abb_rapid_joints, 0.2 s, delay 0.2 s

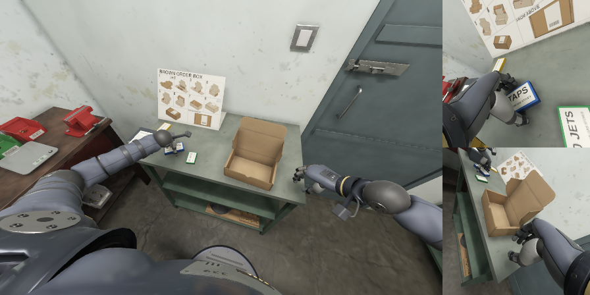R joints 36 74 -56 129 57 -38 15, 434 -200 972, 13 12 -98, 72 67 18, 24, tips 15 27 124, 21 66 125, 4 66 125, -12 67 121, -27 69 109. L joints 29 55 -46 95 20 -66 73, 561 399 856, 5 2 -100, -84 -54 -5, 80, tips 15 1 124, 21 -95 125, 4 -94 125, -12 -95 122, -28 -95 107. Torso joints 767. Base. Head 15 50. Camera 124 19 1474, 62 17 -77, 26 -97 0
T_ROB_R: MoveAbsJ [35.8,73.7,-56.1,129.2,56.8,-37.7,14.8], vmax, fine, tool0;
T_ROB_R: g_MoveTo 24.1;
T_ROB_R: Set_thumb [15.2,27.4,124.3];
T_ROB_R: Set_index [21.1,66.4,125.5];
T_ROB_R: Set_middle [3.8,66.5,125.1];
T_ROB_R: Set_ring [-12.2,67.0,121.4];
T_ROB_R: Set_little [-27.4,68.8,108.8];
T_ROB_L: MoveAbsJ [29.1,54.5,-46.0,94.6,20.4,-66.1,72.6], vmax, fine, tool0;
T_ROB_L: g_MoveTo 80.0;
T_ROB_L: Set_thumb [14.7,0.7,124.5];
T_ROB_L: Set_index [21.3,-94.6,125.5];
T_ROB_L: Set_middle [4.0,-94.0,125.0];
T_ROB_L: Set_ring [-12.3,-95.0,121.8];
T_ROB_L: Set_little [-27.6,-94.9,107.1];
Set_torso [766.7];
Set_base [0.0,0.0,0.0];
Set_head [15.0,50.0];

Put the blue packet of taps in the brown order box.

T_ROB_R: MoveAbsJ [35.9,73.5,-56.1,129.1,56.9,-37.9,14.8], vmax, fine, tool0;
T_ROB_R: g_MoveTo 24.0;
T_ROB_R: Set_thumb [15.5,27.0,124.7];
T_ROB_R: Set_index [21.1,66.9,125.1];
T_ROB_R: Set_middle [3.8,66.6,125.0];
T_ROB_R: Set_ring [-12.2,67.2,121.5];
T_ROB_R: Set_little [-27.3,68.7,108.8];
T_ROB_L: MoveAbsJ [29.0,54.4,-46.1,94.4,20.0,-66.0,72.7], vmax, fine, tool0;
T_ROB_L: g_MoveTo 52.3;
T_ROB_L: Set_thumb [14.6,-12.6,124.3];
T_ROB_L: Set_index [21.3,-78.7,125.6];
T_ROB_L: Set_middle [4.1,-76.8,125.0];
T_ROB_L: Set_ring [-12.3,-79.5,121.8];
T_ROB_L: Set_little [-27.5,-77.5,108.9];
Set_base [-0.2,0.0,0.0];
